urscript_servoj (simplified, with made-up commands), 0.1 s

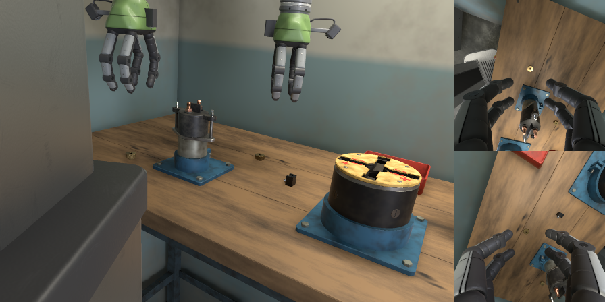R joints 5 -1 61 45 130 135 -55, 543 -239 160, -1 0 -100, -100 0 1, 53, tips 19 -34 147, 18 34 147, -18 35 147, -18 -35 147. L joints -19 0 38 78 69 -159 -104, 482 59 162, 0 0 -100, 98 -22 0, 53, tips 19 35 147, 18 -34 147, -18 -35 146, -18 35 146. Torso joints 781. Camera -175 -173 274, 94 6 -34, 9 -99 7
right: servoj([0.0900, -0.0135, 1.0626, 0.7918, 2.2680, 2.3477, -0.9640])
right: rq_move(148)
right: set_thumb([0.019, -0.034, 0.147])
right: set_index([0.018, 0.034, 0.147])
right: set_middle([-0.018, 0.035, 0.147])
right: set_ring([-0.018, -0.035, 0.147])
left: servoj([-0.3327, 0.0064, 0.6700, 1.3579, 1.2125, -2.7680, -1.8159])
left: rq_move(148)
left: set_thumb([0.019, 0.035, 0.147])
left: set_index([0.018, -0.034, 0.147])
left: set_middle([-0.018, -0.035, 0.146])
left: set_ring([-0.018, 0.035, 0.146])
set_torso([0.781])

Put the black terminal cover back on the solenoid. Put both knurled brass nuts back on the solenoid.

right: servoj([0.0575, 0.0482, 0.8969, 0.8141, 2.3726, 2.1969, -0.8315])
right: set_thumb([0.019, -0.035, 0.147])
right: set_index([0.018, 0.035, 0.147])
left: servoj([-0.2758, 0.0531, 0.4661, 1.4426, 1.0340, -2.5700, -1.9415])
left: rq_move(147)
left: set_thumb([0.018, 0.035, 0.147])
left: set_index([0.018, -0.035, 0.147])
